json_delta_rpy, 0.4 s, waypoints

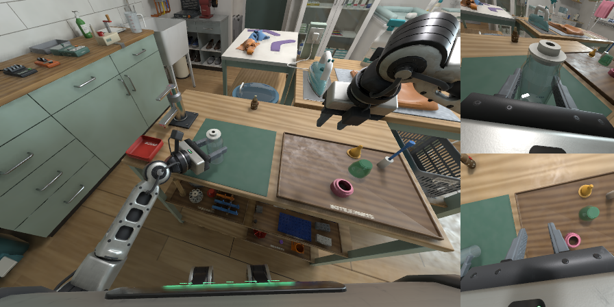R 425 -274 196, 39 -11 -92, -27 -96 0, 41. L 470 35 69, 65 -73 -21, -75 -66 0, 57. Base. Camera 116 -2 460, 63 -1 -78, -2 -100 0

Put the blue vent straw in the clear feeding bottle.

{"right": {"position": {"x": -19.0, "y": -146.5, "z": 2.7}, "rotation": {"roll": -0.1, "pitch": -0.4, "yaw": -14.3}}, "left": {"position": {"x": 0.0, "y": -0.1, "z": 0.0}, "grip": 0.43}}
